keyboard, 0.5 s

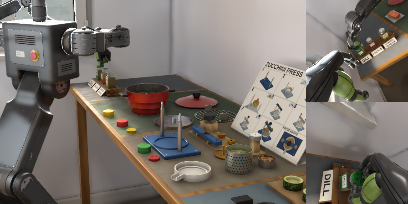R -291 515 2579, 0 100 0, 13 0 99, 22, tips 16 21 106, 17 72 107, 7 44 73, -10 40 65, -21 39 59. L -529 337 2459, 0 100 0, -93 0 -37, 69, tips 15 -5 125, 24 -89 126, 6 -89 125, -10 -40 66, -22 -39 60. Base. Camera 611, 0 27 96, 100 1 0

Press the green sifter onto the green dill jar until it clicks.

R> r8 x17 thumb 1 4 0 index 1 -4 0 middle 0 0 -4 ring 0 0 -4 little 0 0 -3
